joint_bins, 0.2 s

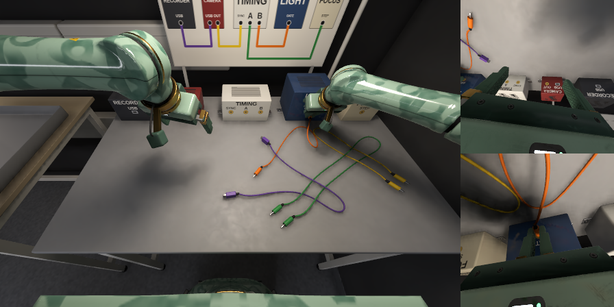R joints 91 46 -91 84 80 -69 66, 663 -293 55, 52 -2 -85, 1 100 -1, 10. L joints 113 38 -99 121 101 -90 97, 495 112 158, 41 -10 -90, 26 97 1, 110. Torso joints 285. Base. Head 0 52. Camera 161 0 463, 61 0 -79, 0 -100 0

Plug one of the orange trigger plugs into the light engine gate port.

128 125 129 122 129 129 125 0 128 128 128 128 128 128 128 255 128 128 128 128 128 128
